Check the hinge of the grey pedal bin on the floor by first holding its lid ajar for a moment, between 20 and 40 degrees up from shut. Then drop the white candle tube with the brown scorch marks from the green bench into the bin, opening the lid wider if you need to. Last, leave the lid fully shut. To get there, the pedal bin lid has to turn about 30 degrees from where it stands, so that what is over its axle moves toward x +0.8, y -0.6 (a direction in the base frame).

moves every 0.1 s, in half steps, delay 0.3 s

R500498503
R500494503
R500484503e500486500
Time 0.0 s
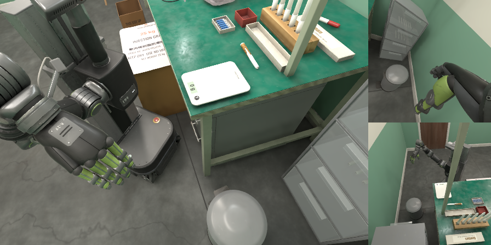C556 R453590293500600500587500451084t516498613i525600610m507602614r489602610l471598591e385603323

R500472503e498472499
R500460503e500462500
R500450500e505454504
R502448501e505452504
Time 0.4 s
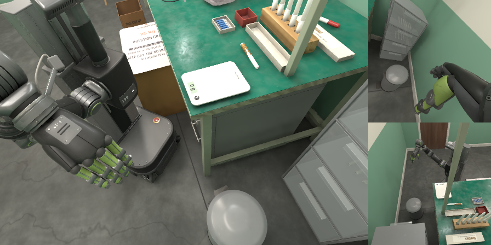C556 R453588293500600500587500451084t516498613i525600610m507602614r489602610l471598591e385602323

R500452503e502456501
R500458503e500460500
R500462500e498464499
R502460501e498462499
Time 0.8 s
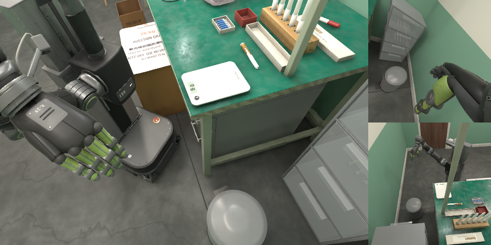C556 R453577293500600500587500451084t516498613i525600610m507602614r489602610l471598591e386592324

R500458503e500460500
R500460503e498462499
R500460503e498462499
R502458501e498460499
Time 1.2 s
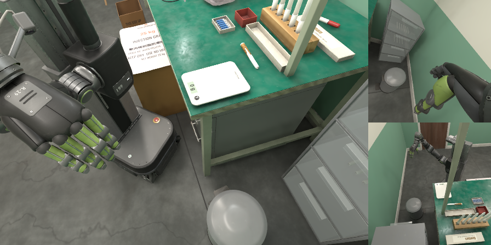C556 R453569293500600500587500451084t516498613i525600610m507602614r489602610l471598591e386584324

R500456503e498458499
R500460503e495460496
R499472502e491470495
R500486500e494484495
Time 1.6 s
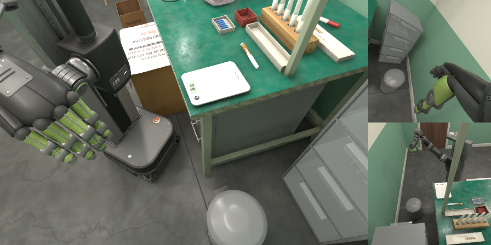C556 R453560293500600500587500451084t516498613i525600610m507602614r489602610l471598591e386575324

hold
hold
hold
hold
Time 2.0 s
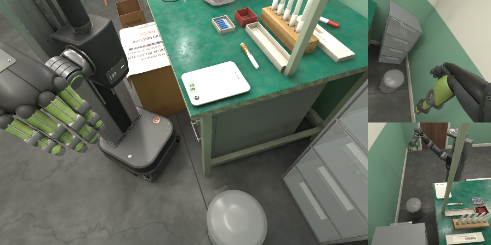C556 R453555293500600500587500451084t516498613i525600610m507602614r489602610l471598591e385568323

R515506523501496498500t500504500i500497501m500496500r500497501l501498501
R529516543504492498500t500509500i500492502m500491500r500491501l501494503
R544526562508488497500t500512500i500490503m500488500r500489501l501492504
R557534575510486495500t500511500i500491502m500488500r500488500l500493503
R562538582510484495500t500511500i500492502m500488500r500489500l500493503
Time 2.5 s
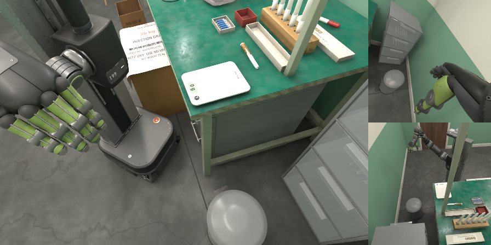C556 R454556294500600501588500452084t516499613i525600610m507601614r489601610l471597591e385569323

R562538585510484495500t500510500i500491501m500489500r500490500l500492503
R560538586510484495500t500509500i500491501m500495500r500495500l501493502e515510492
R562538585511482494500t500502500m500496500r500497500l500497501
R562540585512482495500t500502500i500499500l500497501
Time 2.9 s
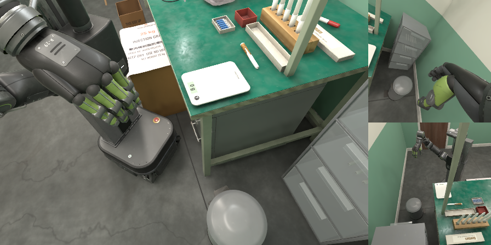C556 R466563309503600507592500461059t516512614i525588613m506587614r489586611l471588595e385571321

R563540586512484495500t500502500i500499500
R563538586511484494500t500506499m500498500r500499500
R563538586511482494500t500502500i500502500m500499500
R563540586511482494500i500499500m500501500e543500502
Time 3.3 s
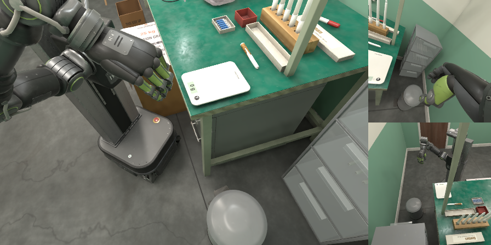C556 R479572327505599515596499473045t516519614i525580614m506580614r489581611l472582597e389572320

R563540586511484494500m500501500e547502504
R563540586511484494500t500499500
R563538586511482494500
R563540586510482495500
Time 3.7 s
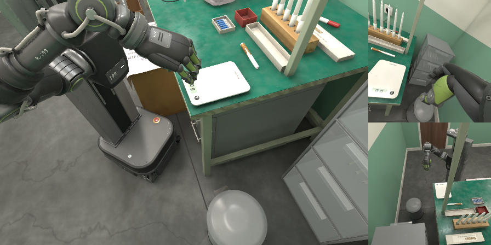C556 R492580346506597523599497485042t516522613i525581614m506579614r489580611l472580598e396571321

R566540586510484495500
R566540586511484494500e567510518
R563540586511484494500e570518520
R563540586511484494500
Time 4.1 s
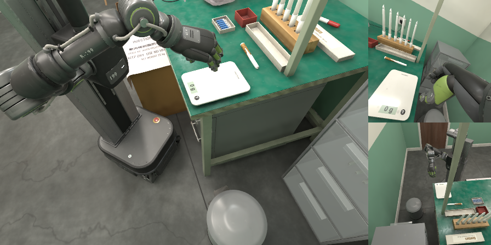C556 R506589364506595531600495498042t516521613i525579614m506579614r489580611l472580598e408570323

R565540587509484492500
R565538584509484492500
R563540583511484494500
R563542583511484494500e569544549
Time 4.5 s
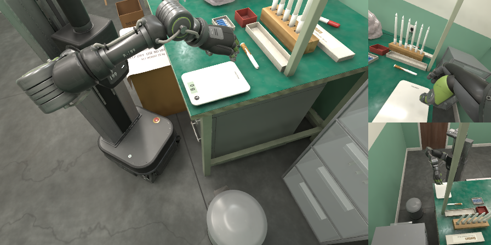C556 R520598382505592539599491510042t516521613i525579614m506579614r489580611l472580598e423573329

R561542579509486492500e571550556
R553542567507490495500
R545542552504494495500
R539542544
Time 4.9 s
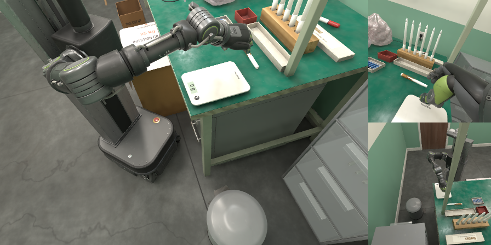C556 R533606400503588547597486521042t516521613i525579614m506579614r489580611l472580598e438580338

R537544540
R535546536501500498500
R535548533
R531542529
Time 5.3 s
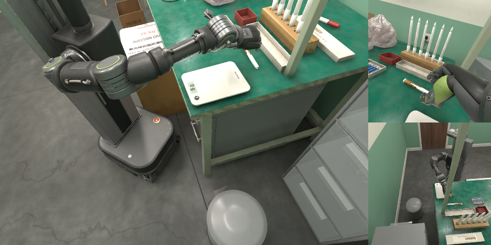C556 R543616412502587550595483526042t516521613i525579614m506579614r489580611l472580598e448588350

R523530522
R511516512
hold
R500498500498500499500
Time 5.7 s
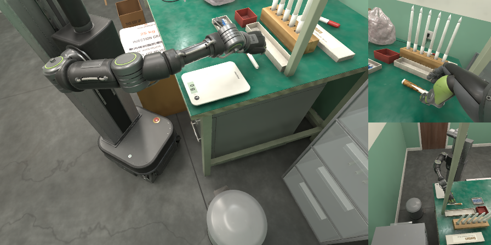C556 R551626419502586551595483526042t516521613i525579614m506579614r489580611l472580598e454596362

R500498500
hold
hold
hold
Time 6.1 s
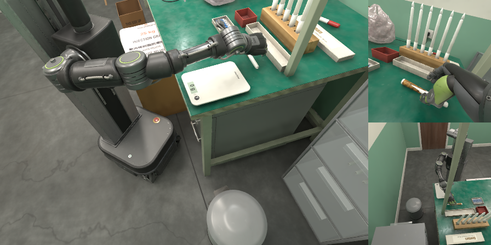C556 R553628421502586550595482526042t516521613i525579614m506579614r489580611l472580598e455597365

hold
R497496500
hold
hold
hold
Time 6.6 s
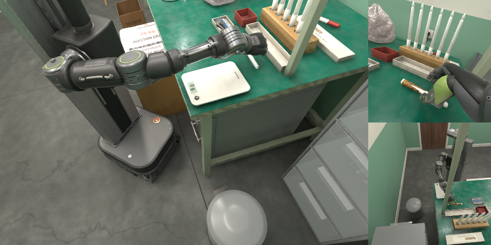C556 R553628421502587550595482526042t516521613i525579614m506579614r489580611l472580598e455597365

R499500504t500505500i500499500m500495500r500495500l500495501
R500504506i500494500
R502506507t500505500i500493500m500495500r500495500l500495501
R503506508500502500500t500504500i500494500m500495500r500495500l501496501
R502506510t500504500i500501500
R501506508i500499500
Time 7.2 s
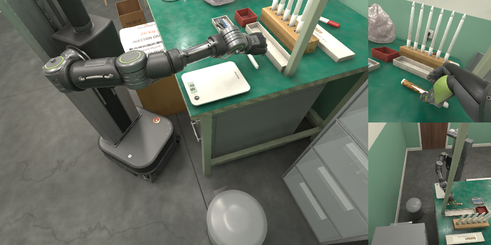C556 R553628421502587550595482526037t516524613i525578614m506576614r489576611l472577599e455598366

R502508507
R502508504i500500501
R499508504i500499500
R499508502t500501500i500503500
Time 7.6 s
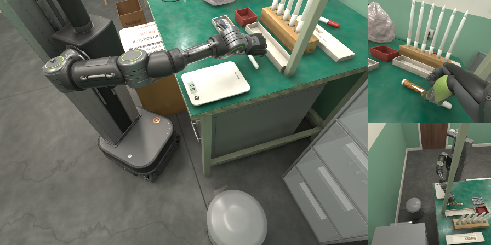C556 R554630423503587550595482525028t516528613i525574614m506571614r489572611l472573599e455599368

R500508500t500500499i500498500
R499508502t500499500
R499508502t500499500
R498508499
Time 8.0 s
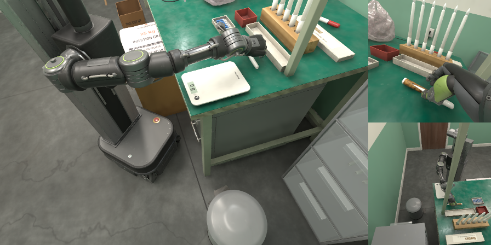C556 R554632423503587550595482525026t516529613i525571614m506571614r489571611l473573599e455600369

R498508499
R497508500
R499508502
R499508502
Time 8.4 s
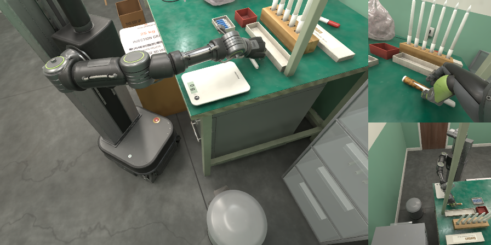C556 R554634423503587550595482525027t516529613i525571614m506571614r489571611l473573599e455601369

R499498502
hold
hold
hold
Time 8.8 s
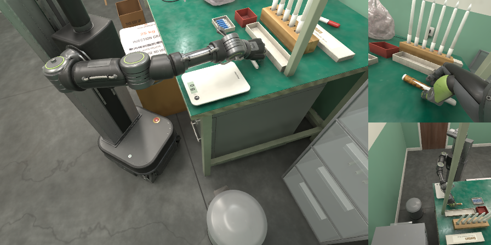C556 R554636423503587550595482525027t516529613i525571614m506571614r489571611l473573599e455601369

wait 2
R487498500
R474498499
R469498497
R469498500
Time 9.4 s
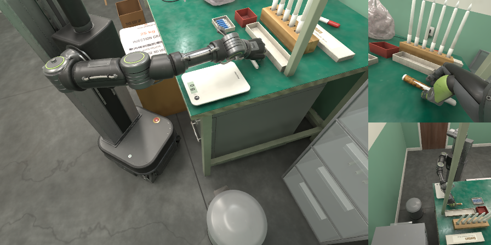C556 R554636423503587550595482525027t516529613i525571614m506571614r489571611l473573599e455601369

R467498501
R467498501
R474498499502500501500
R482498500500500500500t500498500i500503500m500503500r500503500l500503500
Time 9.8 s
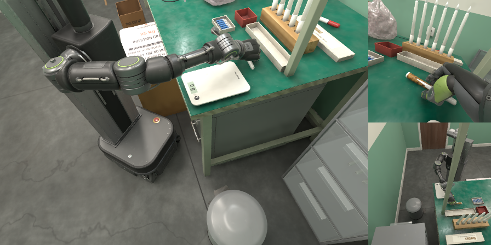C556 R548636423503587550595482525027t516529613i525571614m506571614r489572611l473573599e453597359

R490498502492498501500t500495500i500505500m500505500r500505500l500505499
R500494503480494501500t500496500
R503488503473492501500
R503480500470492498500
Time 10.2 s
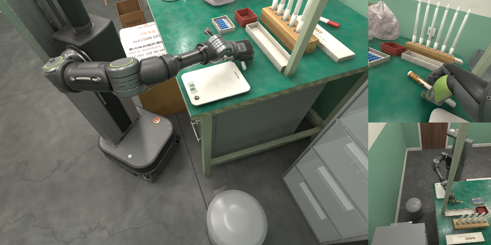C556 R543635423503586550595482525027t516528613i525571614m506572614r489572611l472573599e451593354

R503476497467492498500
R504476498467492498500
R504480501469490497500
R503484503473492498500
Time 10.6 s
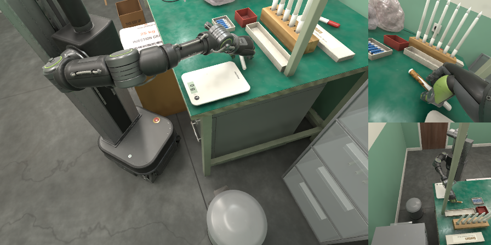C556 R543634423501594534594487532034t516525613i525573614m506576614r489576611l473575599e452589360

R502490501483496498500
hold
hold
hold
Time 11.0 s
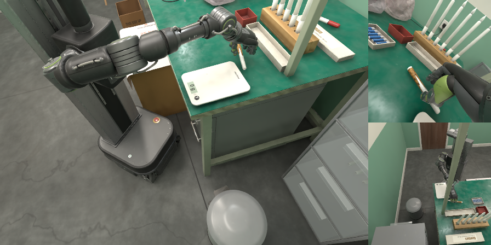C556 R544630422501599512591495540034t516525613i525573614m506576614r489576611l473575599e453586369

R499500502
R500502503501504498500
R503506505501510498500
R505508504503514500500
R505508504502514501500
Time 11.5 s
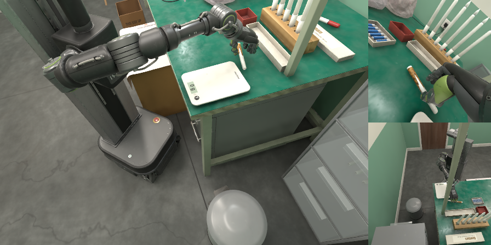C556 R545629422501600509591495541034t516525613i525573614m506576614r489576611l473575599e453585370

R505508504502514501500
R503506505501514498500
R503506505501510498500
R500508503
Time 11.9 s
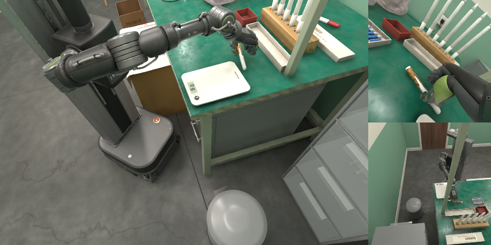C556 R546631423502599510594495533034t516525613i525573614m506576614r489576611l473575599e453585372

R500510500
R500508500500500500500
R499508502
R499508502
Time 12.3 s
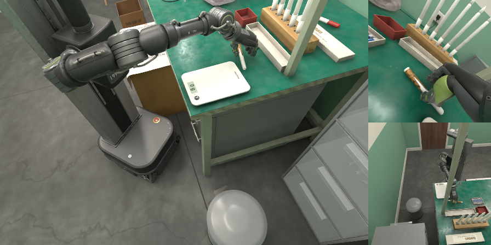C556 R546633423503599511596495526034t516525613i525573614m506576614r489576611l473575599e452585373

R497508500
R498508499
R498508499e502508494
R499510502
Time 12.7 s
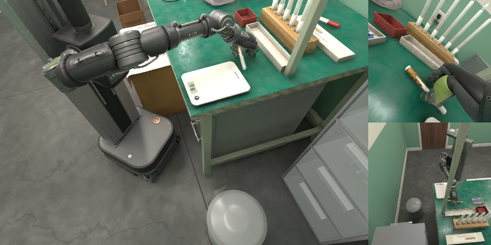C556 R547635423503599511596495526034t516524613i525573614m506576614r489576611l473575599e453586373

R499508502
R499498502
Rt500499500
hold
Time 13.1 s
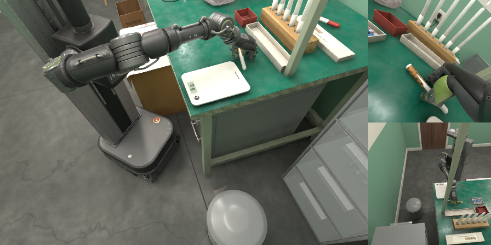C556 R547637423503599511596494526034t516524613i525573614m506576614r489576611l473575599e453587372

hold
hold
hold
Rt500505501i500494500m500495500r500495500l499494501
Rt500505501
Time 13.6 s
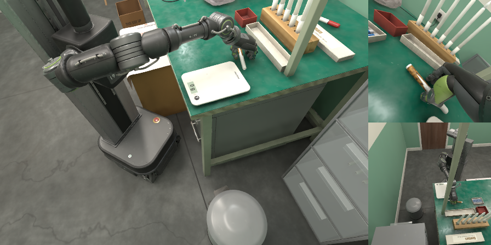C556 R547637423503599511596495526035t516524613i525573614m506576614r489576611l473575599e453587373

Rt500505500m500494500r500495500l500495500
Rt500507500i500497500m500494500r500494500l500495500
Rt500507500i500497500m500494500r500494500l500496500
Rt500506500i500497500m500494500r500494500l500499500
Rt500507499i500495499m500494499r500494500l500497500
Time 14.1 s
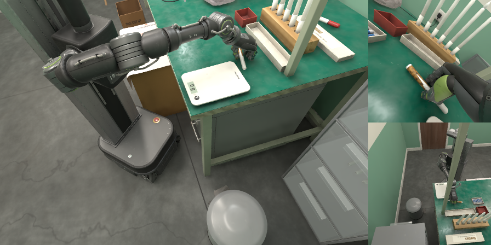C556 R546637423503599511596495526025t516528614i525568613m506570615r489571611l472568599e453587373

Rt500503499i500501500m500494500r500494500
Ri500502500m500495500r500494500
Rm500495500r500494500l500498500
Rt501507498i500497499m500499499l500495500
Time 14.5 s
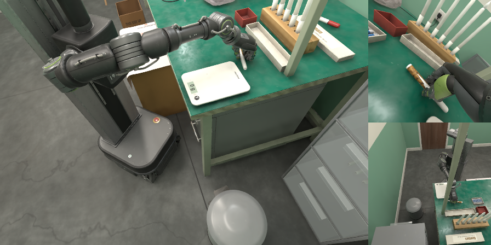C556 R547637423503599511596495526014t516533614i525564613m506563614r489564612l472565599e453587373

Rt501514496i500494499m500498498
Rt502521493i499492498m500497498
Rt503521492i499492498m500496498
Rt503520493i499491498r500498499
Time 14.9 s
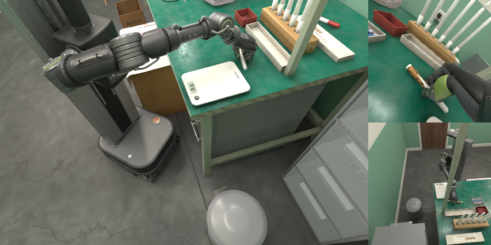C556 R547637423503599511596495526013t516533614i525563613m506561615r489557612l472561599e453587373

Rm499495498r500497499
Rt502518494m499494498
hold
hold
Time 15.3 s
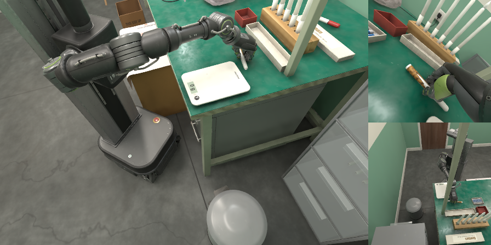C556 R546637423503599511596495526011t516536613i525564613m507562614r489558612l472559599e453587373

hold
hold
R500502500
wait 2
R498478499
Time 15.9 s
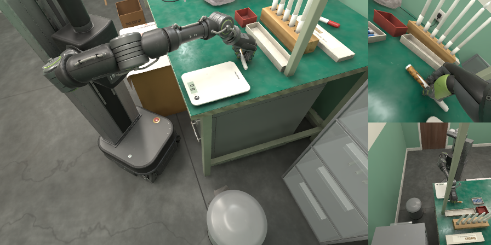C556 R547637423503599511596494526011t516535614i525563613m506561614r489557612l472559599e453587373

R495452493497498500500
R485434477490490499500
R474432457480484499500
R461440435474478499500t503519493m500495498
R454452421473474501500
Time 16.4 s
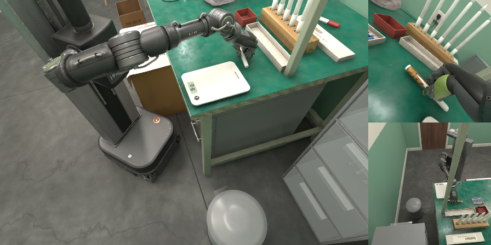C556 R546632423502599511596495526011t515535614i525563613m506561614r489557612l472559599e452585373

R451464416472474502500
R451470413472474502500e465474436
R452474411472472502500e465482436
R453476410473472503500
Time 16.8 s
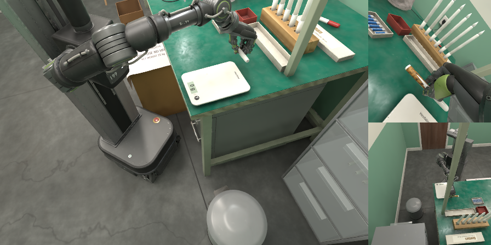C556 R539620410503600494591500541011t515535614i525563613m506561614r489557612l472559599e447575363

R453480410473472503500
R455486408473472503500
R457492405474472506500
R459496404474472506500e465504452
